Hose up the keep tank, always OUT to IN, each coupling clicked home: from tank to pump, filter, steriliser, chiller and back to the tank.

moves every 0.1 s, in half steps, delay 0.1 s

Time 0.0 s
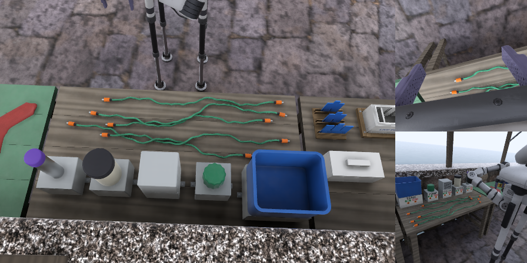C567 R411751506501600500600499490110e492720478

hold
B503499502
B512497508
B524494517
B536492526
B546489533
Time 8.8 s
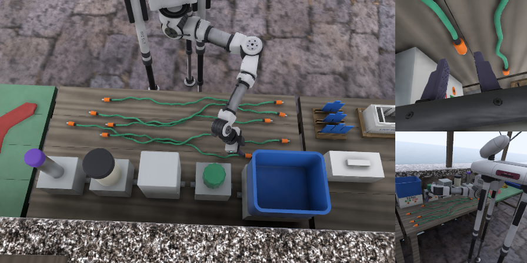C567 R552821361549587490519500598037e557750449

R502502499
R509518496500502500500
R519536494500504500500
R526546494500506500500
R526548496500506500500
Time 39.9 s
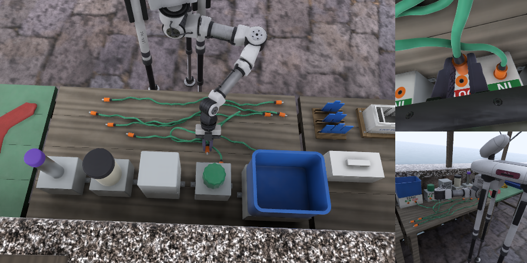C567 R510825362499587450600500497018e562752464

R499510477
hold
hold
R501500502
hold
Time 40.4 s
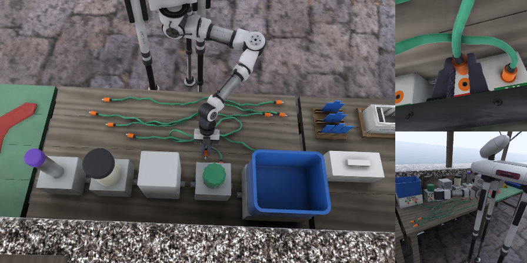C567 R509827358498587450600500496018e561755460

hold
hold
hold
hold
hold
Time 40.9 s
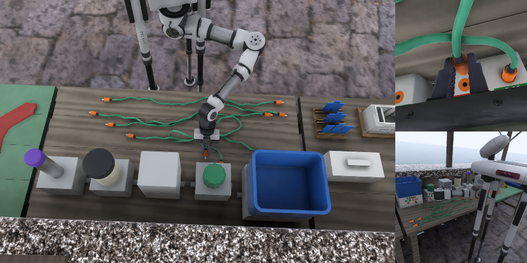C567 R509827358498587450600500496018e561755460

R493496483
R488494466
R488494460
R494496464498498501500
R496498474
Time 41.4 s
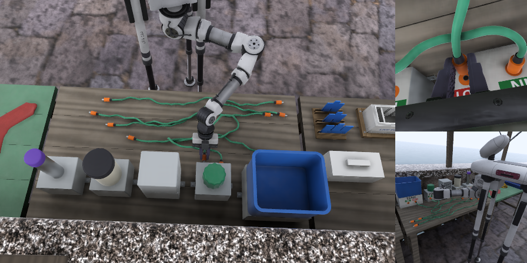C567 R507826352498587450600500496018e559755455

R498500484
R500500489
R501500491
R499500492e496492491
R499500492e496492491
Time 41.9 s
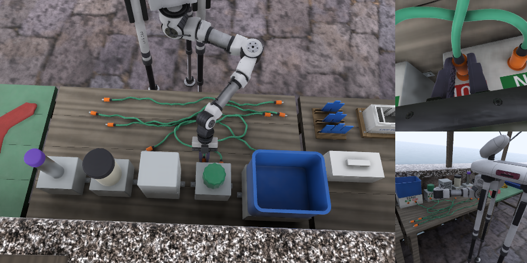C567 R507826348498586449600500497018e558756452

R502500488
R501500482
R500500478
R502500478
R501502471
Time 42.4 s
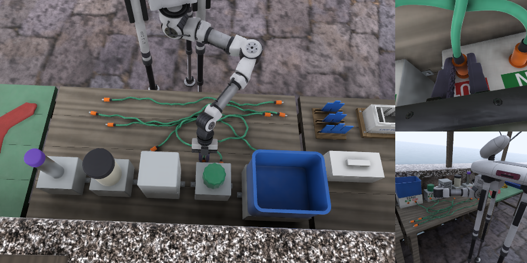C567 R507826346498587451600500497018e557755449

R502502467
R500502474496500500500
hold
hold
R501502482
R500502489
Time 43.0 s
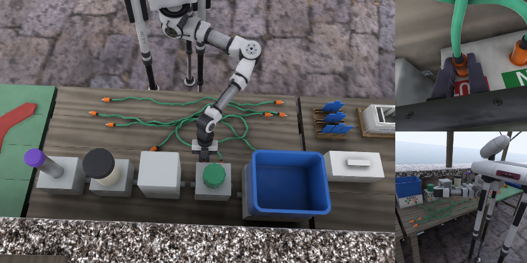C567 R507826345498587451600500497018e556756448

R501500497
R500500504
hold
hold
R500500504500500500516
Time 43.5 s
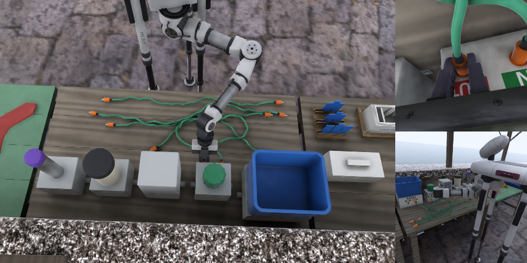C567 R507826345498586449600500497018e557756449

hold
R500500504
hold
hold
hold
R501498502
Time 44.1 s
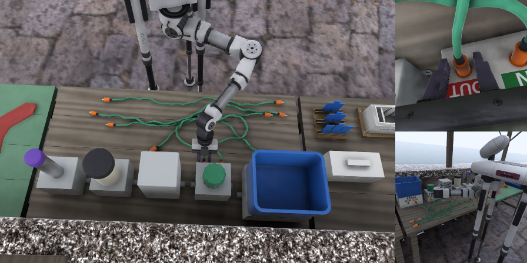C567 R507826346498586449600500497034e557756450

R501482513
R499466524500502500500
R488456533500506500500e511464526
R474456537500512500500
R452460535500522500500
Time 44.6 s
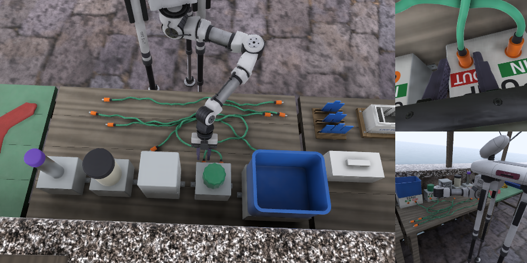C567 R505819351497586449600500494034e559752453

R435470531502532499500
R426478530502536499500
R423484529501538502500e494486490
R423492529501538502500
R423498529500536500500
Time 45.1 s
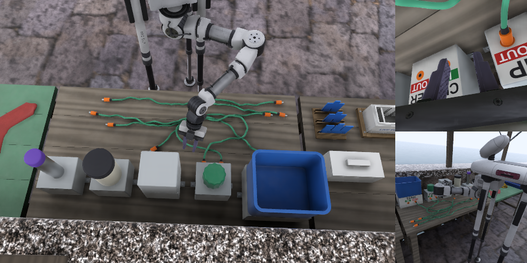C567 R488812360482586453594500465034e559747454

R423506527500536500500
R424512525502536499500
R426518524502536499500e487508469
R424524525501538502500e484512466
R426530524501538502500
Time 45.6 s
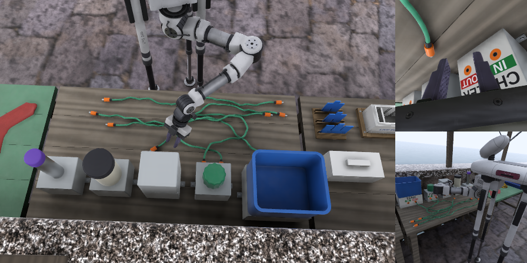C567 R468815367468587461577500436034e556749448

R431532522500534500500
R444530516500526500500
R460522512500520500500
R479512506
hold
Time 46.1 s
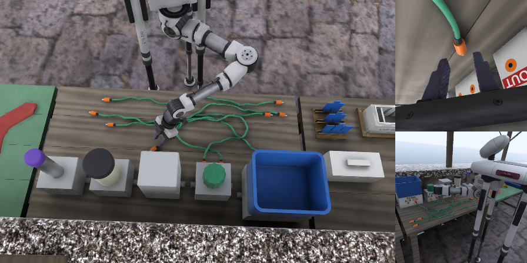C567 R453822372459587471558500419034e551754439

R500500500500500500500
hold
R499502498
R493516494
R487532488500502500500e488512481
R482540483
R484540483
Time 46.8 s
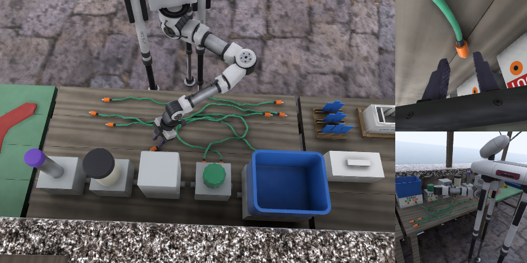C567 R451825371459587471558500418034e550756436

R486536486
R487530490
R488526492
R489524494
R494514496
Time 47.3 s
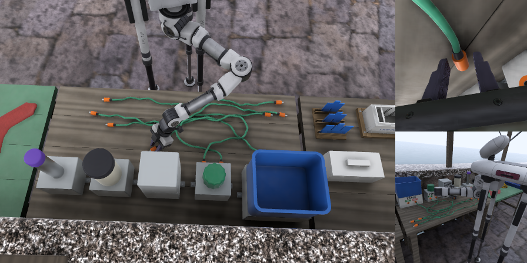C567 R447834367459587471557500418034e546762432

hold
R499504498500500500466
hold
hold
hold
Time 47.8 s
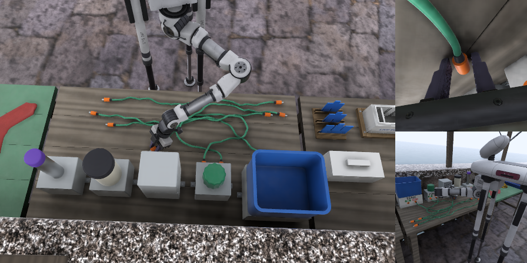C567 R446836367459587472557500418022e545763431

R501504497
hold
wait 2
R501484497
R499462498e502472499
R496442500500496500500e498462496
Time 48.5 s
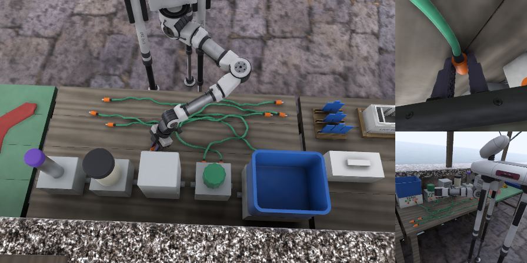C567 R447834367459587471557500418018e545763431

R489438500500490500500e498462494
R477448501500480500500
R469460498500470500500
R462470498500466500500
R461478501500464500500
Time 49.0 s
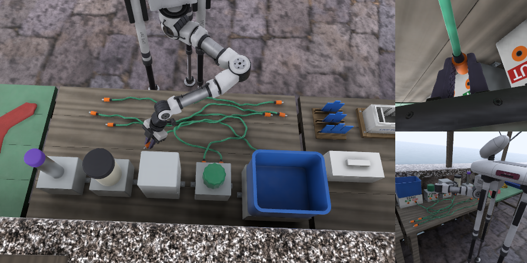C567 R442821366465587465571500429018e543755428

R461484501498464501500
R461490501498464501500
R461496501500464500500e454502456
R461502501500462500500
R461508501500462500500
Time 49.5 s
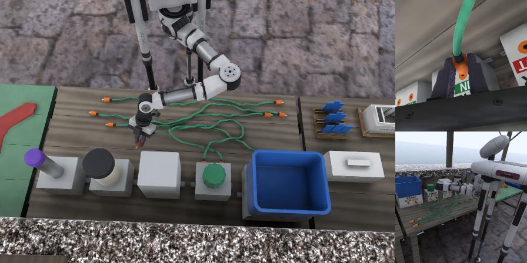C567 R432818367478587455590500455018e533755418

R462514502501464502500
R462518502501464502500
R463522500500464500500e433520463
R467526494500468500500e440516468
R474528485500474500500
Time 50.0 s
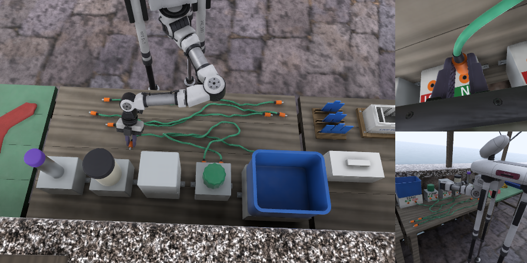C567 R422822367494587451599500487018e517760407

R485526474500484500500
R492520469
R498510479
R500504494
R500500500
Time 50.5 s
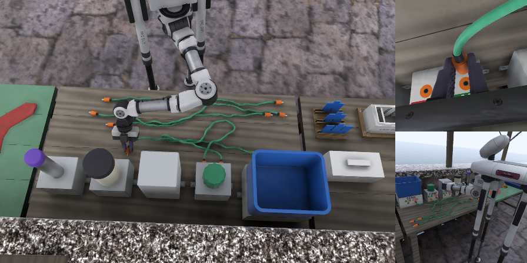C567 R419827361498587450600500496018e509764404

hold
R498498496
R495496483498498501500
R492494469
R491496463e484496493
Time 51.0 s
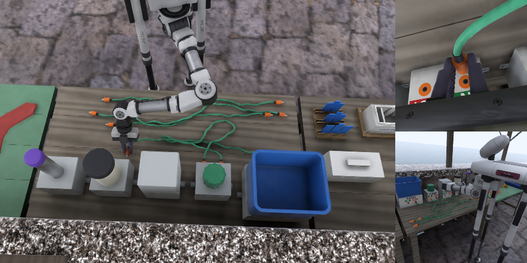C567 R419827359498586450600500496018e509764404

R495498465e487496495
R498498475e492496497
R500498483e497500499
R500498489e497498499
R499500492
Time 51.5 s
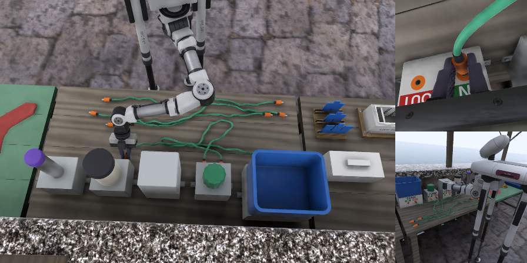C567 R418826352498586450600500496018e506763403

R499500492
R498500490
R501502487
R501502482
R502502478
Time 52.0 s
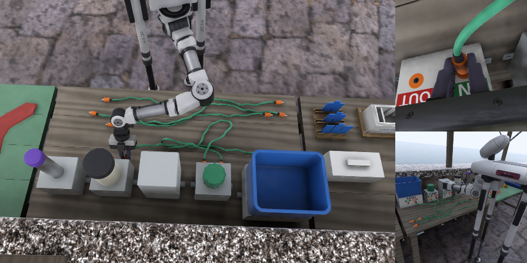C567 R417826350498587450600500496018e506763402

R500502474
R501502470
R501502465
R501502465
hold
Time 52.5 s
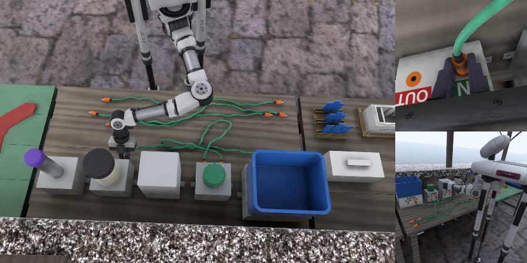C567 R417826348499588452600500496018e505763402

hold
R501502480
R502502488
R501502497e503498501
R501500502e504492500
R502500504e504494500
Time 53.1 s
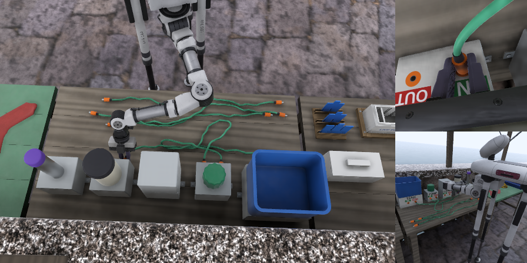C567 R417826348498587450600500496018e505763402

Re503502501
hold
hold
R500498500500500500500
hold
hold
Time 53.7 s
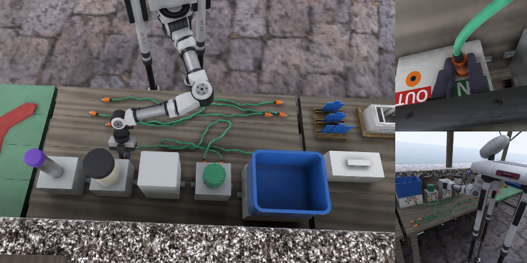C567 R417826348498586450600500496018e505763402

hold
R501500502500500500516
hold
hold
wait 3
R500498500
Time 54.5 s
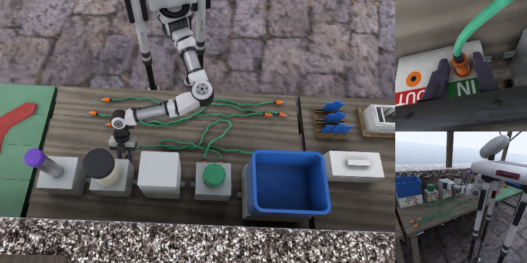C567 R417826349498586450600500496034e505763402

R500484511500498500500
R502468527
R515458537500496500500
R534456540500492500500e531472511
R562460540500486500500e550472521
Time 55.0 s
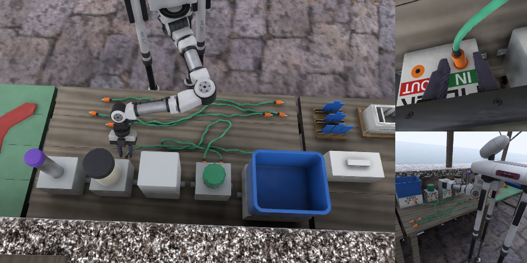C567 R420819354499586450600500498034e508760403

R590468537500482500500e570476534
R605476535500480500500e578486544
R609478535500478500500e581488549
R610484537502476499500e581492556
R610484537502476499500e579490561
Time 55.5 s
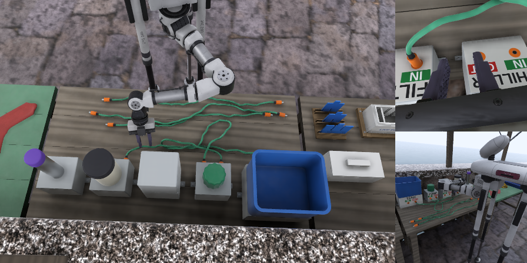C567 R444812364507586450599501515034e526755412

R610486537500478500500
R610488537500478500500
R610490537502476499500e567486579
R608492538502476499500e562484583
R609492540501478497500e558486589
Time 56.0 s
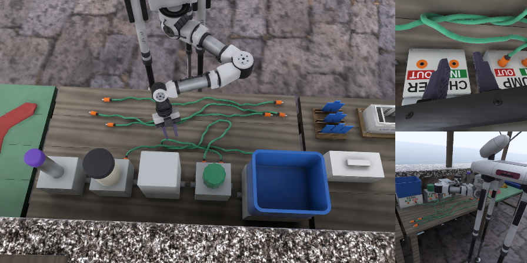C567 R473808373518586453593501536034e546753431

R611494539500478500500e555496598
R610496537500478500500e547494600
R610500537500476500500e542494604
R611502539502476499500e533496603
R611500539502476499500e526500602
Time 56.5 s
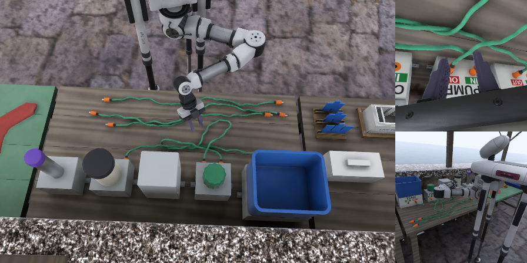C567 R503807383527586458584501554034e560751458

R609502540500478500500e517500601
R609506540500478500500e514500602
R609510540501478497500e509502596
R609510540499478498500e499502587
R607512541500476500500e497504583
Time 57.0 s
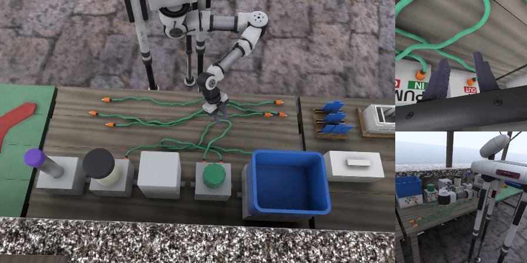C567 R531808393535586464571500570034e565751485

R607512541500476500500e492504577
R609512540500478500500e491502568
R607518541500478500500e488508561
R606516539500478500500e490504554
R605522539500478500500e490514543
